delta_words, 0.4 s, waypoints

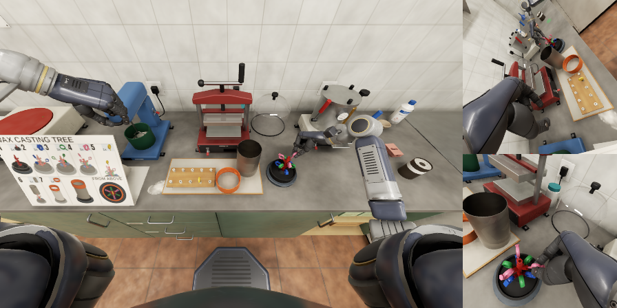R 265 507 388, -33 92 -22, -41 7 91, 0, tips 15 38 125, 17 50 125, 6 44 68, -10 41 60, -22 40 54. L -320 290 334, -4 97 24, -98 1 -19, 12, tips 15 -28 124, 15 -66 125, 7 -43 74, -9 -40 66, -21 -39 59. Base. Head 0 53. Camera 641, 0 80 61, 100 0 0

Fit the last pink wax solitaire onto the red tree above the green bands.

R left 5 down 7 near 4 tipnear 1 tipleft 1t501508498i501496498m500500500r499501500l500500500 L right 0 open 1t500500500i500500500m500500500r500500500l500500500 E500500
